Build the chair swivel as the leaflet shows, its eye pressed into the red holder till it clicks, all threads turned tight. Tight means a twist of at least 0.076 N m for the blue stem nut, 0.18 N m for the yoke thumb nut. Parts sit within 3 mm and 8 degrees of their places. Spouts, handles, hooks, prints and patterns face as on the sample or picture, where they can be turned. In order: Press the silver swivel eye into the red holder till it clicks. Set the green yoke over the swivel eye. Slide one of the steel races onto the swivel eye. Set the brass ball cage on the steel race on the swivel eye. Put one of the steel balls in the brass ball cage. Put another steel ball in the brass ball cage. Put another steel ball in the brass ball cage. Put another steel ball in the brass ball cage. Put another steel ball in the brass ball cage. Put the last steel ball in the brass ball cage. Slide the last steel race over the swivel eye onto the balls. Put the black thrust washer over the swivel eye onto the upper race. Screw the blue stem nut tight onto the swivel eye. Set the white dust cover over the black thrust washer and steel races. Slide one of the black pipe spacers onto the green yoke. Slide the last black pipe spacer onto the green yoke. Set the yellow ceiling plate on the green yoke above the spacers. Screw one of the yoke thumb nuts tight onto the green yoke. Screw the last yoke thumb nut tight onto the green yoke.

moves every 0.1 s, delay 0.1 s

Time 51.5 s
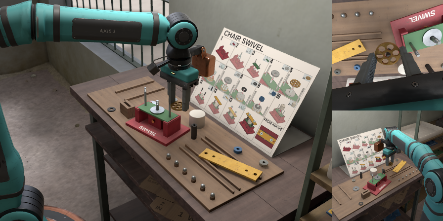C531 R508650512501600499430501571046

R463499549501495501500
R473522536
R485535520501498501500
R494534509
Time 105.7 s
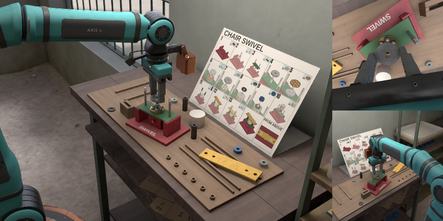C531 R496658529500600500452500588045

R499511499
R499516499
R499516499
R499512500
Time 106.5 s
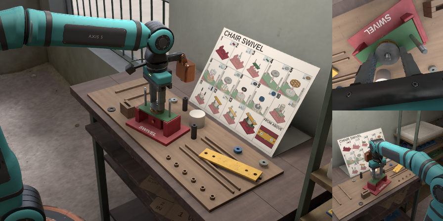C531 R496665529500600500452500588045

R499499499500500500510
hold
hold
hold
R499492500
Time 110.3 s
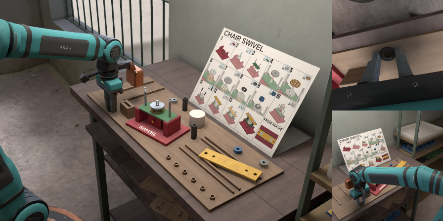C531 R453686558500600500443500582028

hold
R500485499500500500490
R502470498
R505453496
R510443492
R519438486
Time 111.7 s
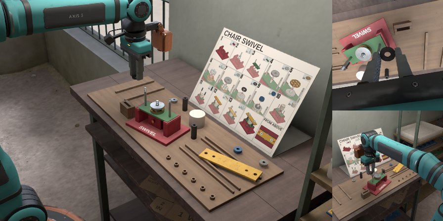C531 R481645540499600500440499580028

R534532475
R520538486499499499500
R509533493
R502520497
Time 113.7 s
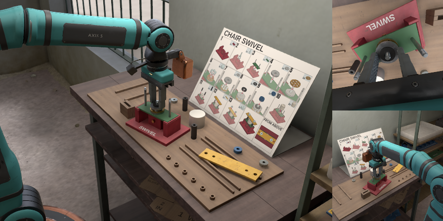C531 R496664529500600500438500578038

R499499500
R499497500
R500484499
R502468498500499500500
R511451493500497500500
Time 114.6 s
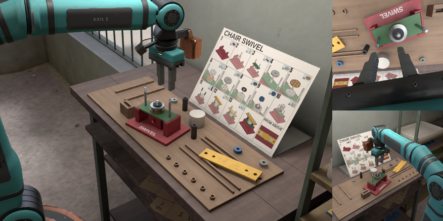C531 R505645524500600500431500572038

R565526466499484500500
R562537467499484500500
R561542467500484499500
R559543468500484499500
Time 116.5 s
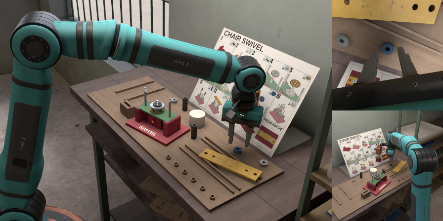C531 R558679496500600500406500533038

hold
R499507500500499499497
R499514500500499499496
R499518500
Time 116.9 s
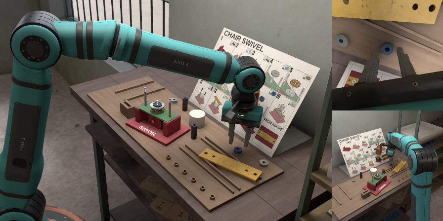C531 R558680496500600500406500533034

R499516499
R499509499
hold
hold
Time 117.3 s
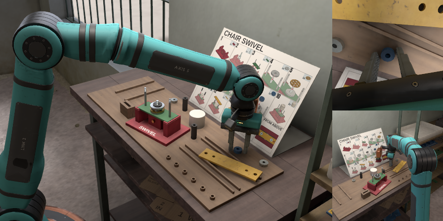C531 R558685496500600500405500533034

R498499500500500500484
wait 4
R499499500500500500490
hold
hold
R491488504500493500500
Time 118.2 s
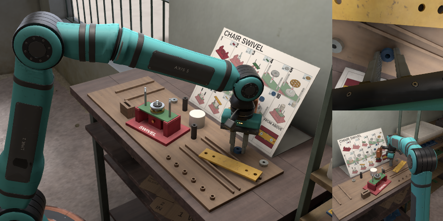C531 R558685496500600500405500532024

R482476509500484500500
R468464516500472500500
R459460521500462500500
R453459524500456500500
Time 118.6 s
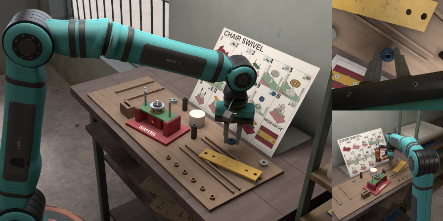C531 R549676501500600500400500504024

R451460525500454500500
R450461525500454500500
R450462525500454500500
R451462525500454500500
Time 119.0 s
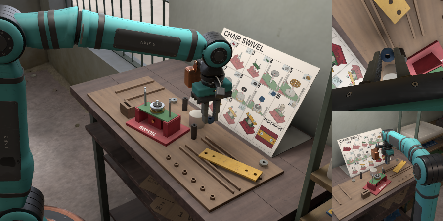C531 R532662510501600500414501449024

R451463525500454501500
R450466525500453501500
R450469525500453500500
R450475525500453500500
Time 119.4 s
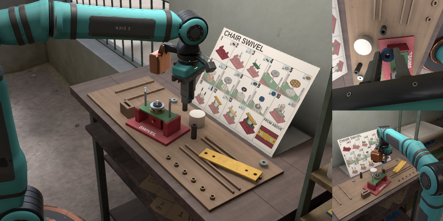C531 R517652518500600500449500414024

R451483525500454500500
R455502523500458501500
R461518520500463500500
R473529513500475500500
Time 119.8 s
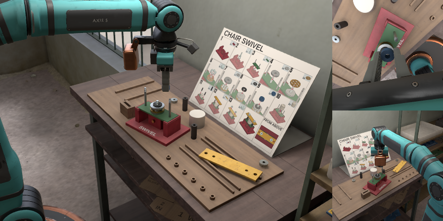C531 R501648527500600500502500400024

R485529507500487500500
R494519502
R498509500
R499501500500500500500
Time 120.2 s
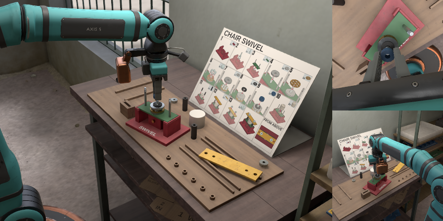C531 R496657529500600500519500402024

hold
hold
R499501499
R499503499
R499507499
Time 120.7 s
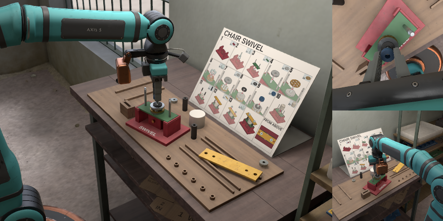C531 R495658529500600500519500402024

R499509500
R499507500
hold
R499500500
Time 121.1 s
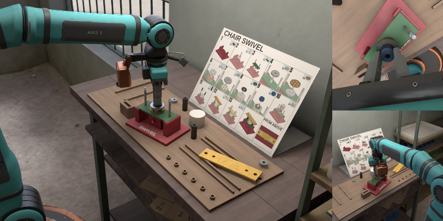C531 R496661529500600500519500402024

hold
hold
R499500500500521500500
R499500500500543500500
R499500500500558500500
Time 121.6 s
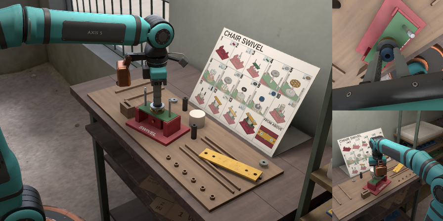C531 R496661529500600500506500400024

R499500500500562500500
R499500500500563500500
R499500500500564500500
R499500500500564500500
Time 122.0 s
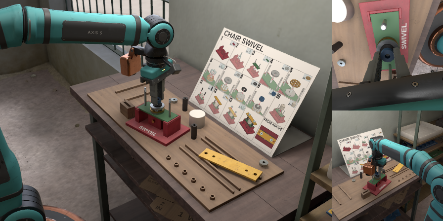C531 R496661529500600500429500430024

R499500500501563500500
R499500500501563500500
R499500500501563500500
R499500500501564500500
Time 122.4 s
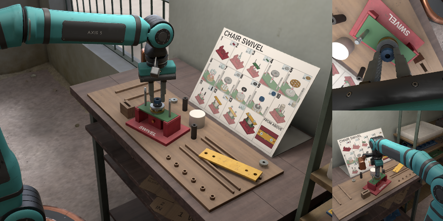C531 R496661529500600500400500490024

R499500500501564500500
R499500500501563500500
R499500500501563500500
R499500500501563500500
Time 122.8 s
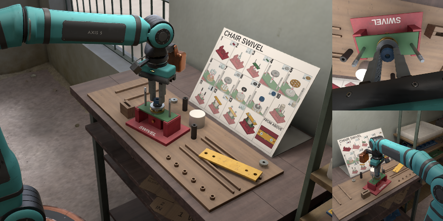C531 R496661529500600500422500563024

R499500500501564500500
R499500500501564500500
R499500500501564500500
R499500500501563500500
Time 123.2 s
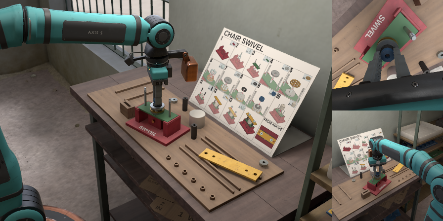C531 R496661529500600499489501599024

R499500500501563500500
R499500500501563500500
R499500500501564499500
R499500500501564499500
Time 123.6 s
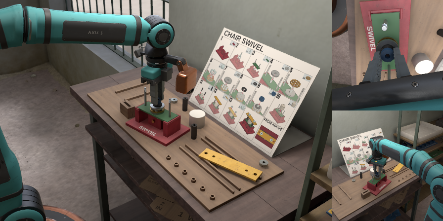C531 R496661529500600500562501579024

R499500500501563500500
R499500500501563500500
R499500500500563499500
R499500500500564499500
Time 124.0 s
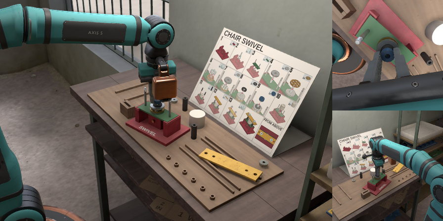C531 R496661529499600500599501513024

R499499500501564499500
R499499500501564499500
R499499500500560500500
R499499500500541500500
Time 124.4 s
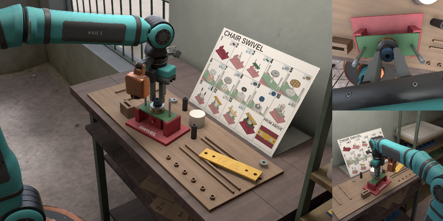C531 R496661529500600500579500439024

hold
R499499500500506499500
hold
hold
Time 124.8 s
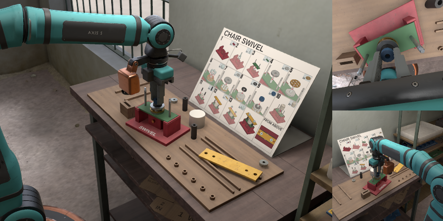C531 R496661529500600500560500420024

hold
R499499500500499499510
hold
hold
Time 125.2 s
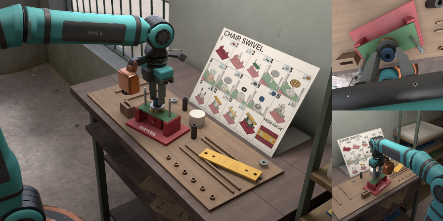C531 R496661529500600500560500420034

R499499499500500500500
R499499499500497500500
R499499500500478500500
R499499500500456500500
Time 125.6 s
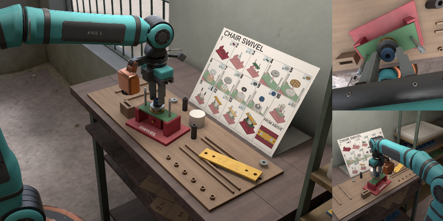C531 R496661529500600500563500422034

R499499500500440500500
R499499499500434500500
R499499499500433499500
R499499499500433499500
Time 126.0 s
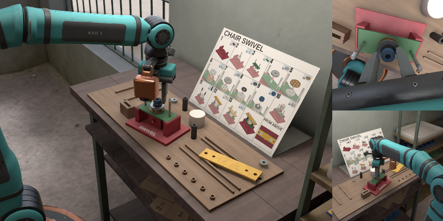C531 R495661529500600500598501482034

R499499500500434499500
R499499500500434499500
R499499500500433499500
R499499499500433499500
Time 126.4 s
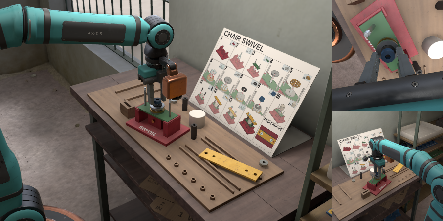C531 R495661529500600500573500568034

R499499499499433499500
R500499500499434500500
R499499500500434500500
R499499500500434500500
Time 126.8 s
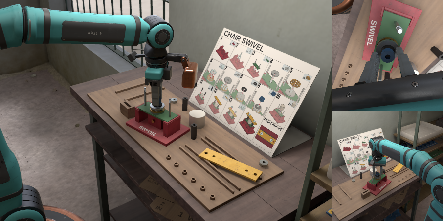C531 R496661529500600499510501599034

R499498499500433500500
R499498499500433500500
R500499500500434500500
R499499500500434500500
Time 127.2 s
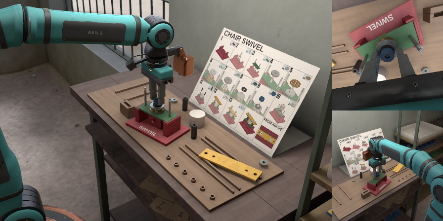C531 R496661529500600499434500575034

R499499500500434500500
R499499499500433500500
R499499499500433500500
R499499499500434500500
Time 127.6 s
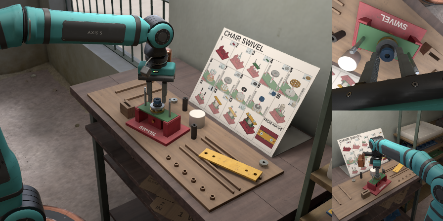C531 R496661529500600499400500503034

R499499500500434500500
R499499500500434500500
R500499500500433500500
R500499499500433500500
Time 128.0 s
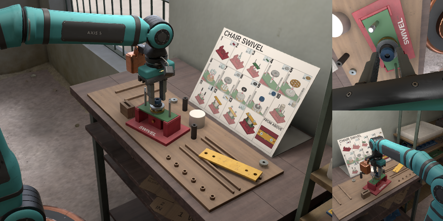C531 R495661529500600500430500429034

R500499499500433500500
R499499500499437500500
R499499500499457500500
R499499500499478500500
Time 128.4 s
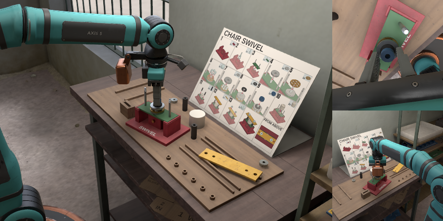C531 R496661529500600500502500400034

R499499499500494500500
R499499499500499500486
hold
hold
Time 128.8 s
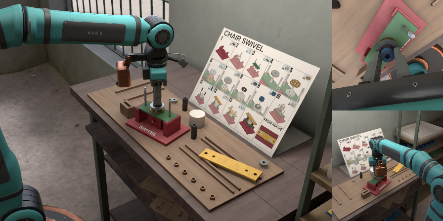C531 R496661529500600500513500401025

hold
R499499500500504500492
R499499500500523500500
R499499500500545500500
R499499500500560500500
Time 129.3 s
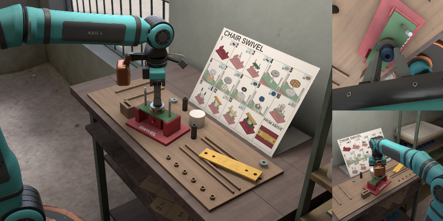C531 R496661529500600500488500401025

R499499500501565500500
R499499500501566500500
R499499500501567500500
R499499500500567500500
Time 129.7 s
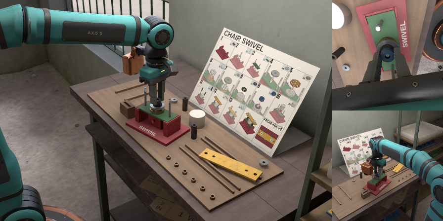C531 R496661529500600500427500432025

R499499500501566500500
R499499500501566500500
R499499500501566500500
R499499500501567500500
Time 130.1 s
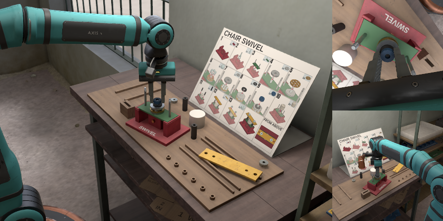C531 R496661529500600500400500507025

R499499500501567500500
R499499500501567500500
R499499500501566500500
R499499500501566500500
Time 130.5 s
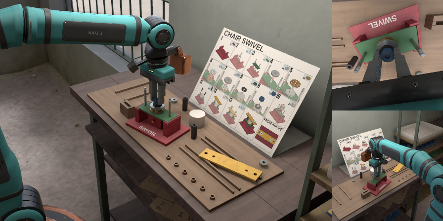C531 R496661529500600500446500584025

R499499500501566500500
R499499500501567500500
R499499500501567499500
R499499500501567499500
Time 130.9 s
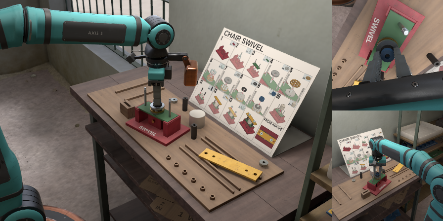C531 R496661529500600500515500599025

R499499500501566500500
R499499500501566500500
R499499500500566500500
R499499500500567499500
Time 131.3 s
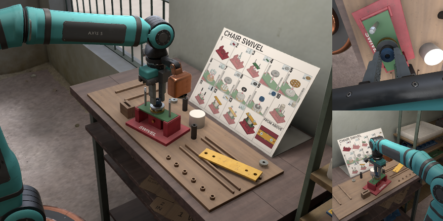C531 R496661529500600500583500556025

R499499500500567499500
R499499500500567500500
R499499500500566500500
R499499500500566500500
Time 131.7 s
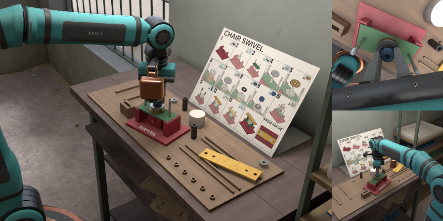C531 R496661529500600500597500477025

R499499500500562500500
R499499500500544500500
hold
hold
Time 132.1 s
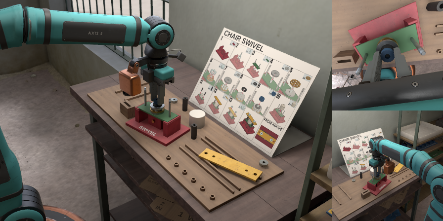C531 R496661529500600500562500422025

hold
hold
R499499500500500499510
R499499500500500499508
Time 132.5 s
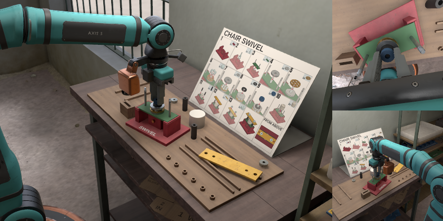C531 R496661529500600500561500420026

hold
hold
R499498500500488500500
R499498500500466500500
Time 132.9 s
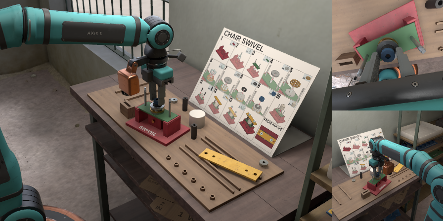C531 R496662529500600500561500421033

R499499499500447500500
R499499499500437500500
R499499499500434500500
R499499500500433500500
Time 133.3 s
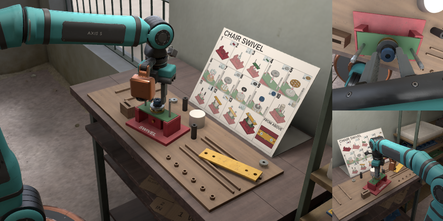C531 R496661529500600500596500472033

R499499500500433499500
R499499500500433499500
R499499499500434499500
R499499499499434499500
